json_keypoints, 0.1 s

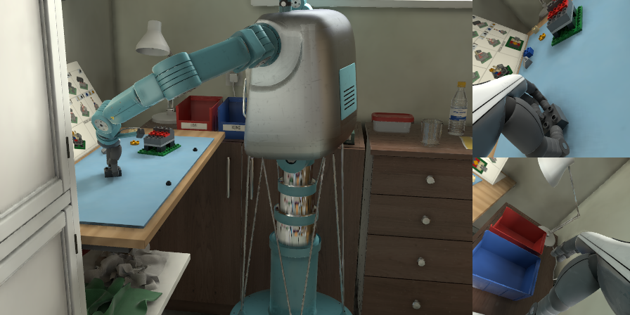R 300 -468 284, 0 0 -100, 100 0 0, 96, tips 15 -12 123, 21 106 124, 4 106 125. L 423 403 12, 0 0 -100, -66 75 0, 16, tips 17 -25 106, 17 -68 108, 6 -44 75. Base. Camera -590 1696 557, 41 -86 -29, -90 -43 0
{"right": {"points": [300.0, -467.7, 404.3, 242.0, -467.7, 284.3, 358.0, -467.7, 284.3], "thumb": [15.0, -12.0, 123.1], "index": [21.2, 105.6, 124.3], "middle": [4.1, 106.3, 125.3]}, "left": {"points": [422.7, 402.6, 132.2, 410.6, 416.7, 12.2, 434.5, 389.3, 12.1], "thumb": [16.9, -24.5, 106.5], "index": [17.1, -68.3, 107.6], "middle": [6.2, -43.5, 74.6]}, "base": [0.0, 0.0, 0.000]}

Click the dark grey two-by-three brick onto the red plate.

{"right": {"points": [300.1, -467.7, 404.2, 242.1, -467.7, 284.2, 358.1, -467.7, 284.2]}, "left": {"points": [422.8, 402.7, 131.6, 411.5, 415.9, 11.7, 433.6, 390.6, 11.5], "thumb": [16.9, -27.4, 105.0], "index": [18.0, -64.0, 105.6], "middle": [6.2, -43.5, 72.6]}}
